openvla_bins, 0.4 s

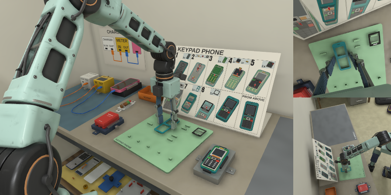R 80 93 859, 8 90 43, 71 25 -66, 57. Camera 493, -9 -90 -43

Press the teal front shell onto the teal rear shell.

128 128 128 128 128 128 83
